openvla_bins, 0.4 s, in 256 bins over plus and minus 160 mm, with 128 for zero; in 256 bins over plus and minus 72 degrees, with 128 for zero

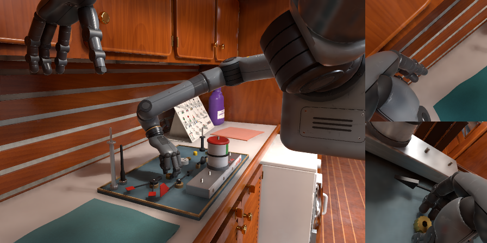R -46 181 928, 0 98 21, 68 15 -71, 31, tips 17 23 124, 26 70 125, 6 70 124, -13 40 67. L -181 -93 437, 0 98 20, 87 10 -49, 96, tips 17 13 122, 29 -106 123, 6 -107 125, -18 -107 121. Base. Camera 390, -1 -98 -20

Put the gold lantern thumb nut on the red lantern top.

128 130 129 128 128 128 48 128 132 128 127 122 128 128 122 128 128 128 128 128 128 128 128 128 128 255 128 128 128 128 128 128 128 128 128 128 128 128 128 128 128
